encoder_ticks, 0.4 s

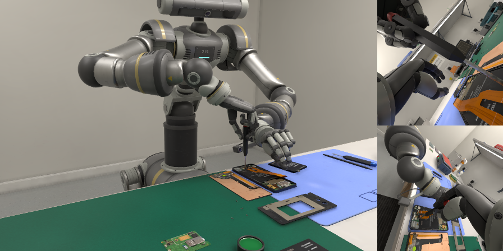R joints 93 54 -73 99 96 -48 -30, 672 -140 101, 11 12 -99, 40 90 16, 2, tips 14 32 104, 21 47 106, 5 46 105, -8 36 47, -19 35 43. L joints 79 11 -82 76 -43 -46 83, 780 -107 56, 82 -10 -57, -48 43 -77, 19, tips 13 -24 104, 20 -55 105, 6 -55 105, -8 -34 56, -18 -32 50. Torso joints 165. Camera 1250 -619 298, -86 46 -23, 48 88 0
3107,2658,1214,3178,3137,1504,1706,2,14,32,104,21,47,106,5,46,105,-8,36,47,-19,35,43,2941,2168,1121,2914,1563,1523,2993,19,13,-24,104,20,-55,105,6,-55,105,-8,-34,56,-18,-32,50,165

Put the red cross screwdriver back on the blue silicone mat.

3107,2660,1214,3181,3137,1503,1707,0,15,42,101,18,40,104,5,41,103,-8,37,47,-18,35,43,2941,2168,1120,2914,1562,1523,2993,19,13,-23,104,21,-55,105,6,-55,105,-8,-34,55,-18,-32,50,165
